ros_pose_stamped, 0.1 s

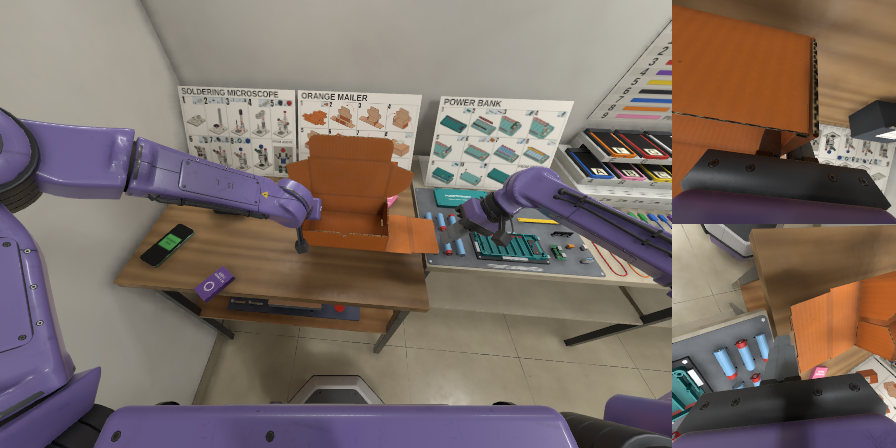R 485 -290 927, 5 47 -88, 8 88 47, 0. L 558 77 949, 62 -6 -79, 9 100 0, 13. Base. Head 0 52. Camera 126 0 1436, 62 0 -78, 0 -100 0
right_pose: {position: {x: 0.4849, y: -0.2900, z: 0.9265}, orientation: {x: 0.044, y: 0.969, z: 0.242, w: 0.014}}
right_gripper: {position: 0.0000}
left_pose: {position: {x: 0.5576, y: 0.0765, z: 0.9492}, orientation: {x: 0.044, y: 0.944, z: -0.015, w: 0.327}}
left_gripper: {position: 0.0131}
base: {forward: 0.0000, left: 0.0000, turn_left: 0.000}
head: {pan: 0.000, tilt: 0.901}

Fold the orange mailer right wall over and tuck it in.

right_pose: {position: {x: 0.4936, y: -0.2889, z: 0.9018}, orientation: {x: 0.049, y: 0.958, z: 0.281, w: 0.031}}
right_gripper: {position: 0.0002}
left_pose: {position: {x: 0.5572, y: 0.0766, z: 0.9492}, orientation: {x: 0.044, y: 0.944, z: -0.016, w: 0.327}}
left_gripper: {position: 0.0002}
head: {pan: 0.001, tilt: 0.900}
